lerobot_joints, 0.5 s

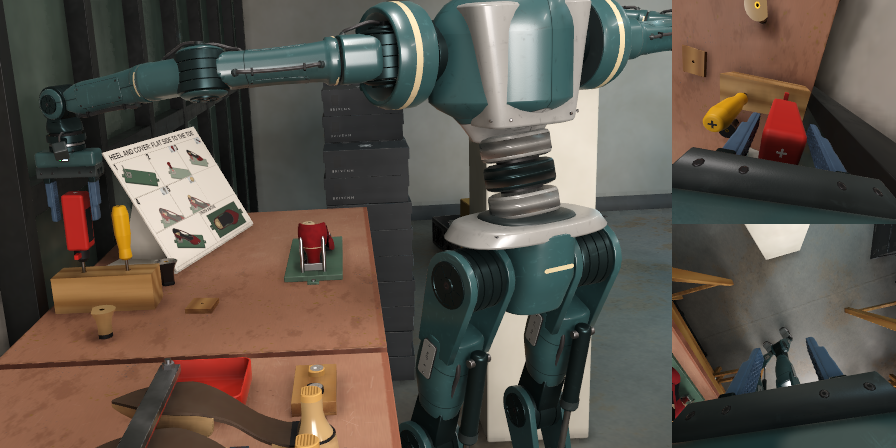R joints 82 87 -70 126 97 -100 -114, 328 -364 296, 1 0 -100, -44 -90 0, 60. L joints 86 76 -100 37 -79 80 -67, 364 730 186, 1 0 -100, 46 89 1, 65. Torso joints 473. Base. Camera -1145 884 503, 88 -40 -25, -43 -90 -5
{"right_j1.pos": 82.3, "right_j2.pos": 86.8, "right_j3.pos": -70.2, "right_j4.pos": 126.0, "right_j5.pos": 96.5, "right_j6.pos": -99.8, "right_j7.pos": -114.4, "right_grip.pos": 55, "left_j1.pos": 86.2, "left_j2.pos": 75.6, "left_j3.pos": -100.3, "left_j4.pos": 36.7, "left_j5.pos": -79.1, "left_j6.pos": 80.2, "left_j7.pos": -67.0, "left_grip.pos": 59, "t1.pos": 472.6, "forward.pos": 0.0, "left.pos": 0.0, "turn_left.pos": 0.0}

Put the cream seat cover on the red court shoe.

{"right_j1.pos": 82.4, "right_j2.pos": 86.8, "right_j3.pos": -70.2, "right_j4.pos": 126.0, "right_j5.pos": 96.5, "right_j6.pos": -99.8, "right_j7.pos": -114.4, "right_grip.pos": 55, "left_j1.pos": 97.7, "left_j2.pos": 78.1, "left_j3.pos": -97.4, "left_j4.pos": 41.0, "left_j5.pos": -88.8, "left_j6.pos": 90.4, "left_j7.pos": -65.0, "left_grip.pos": 59, "t1.pos": 472.5, "forward.pos": 0.0, "left.pos": 0.0, "turn_left.pos": 0.0}
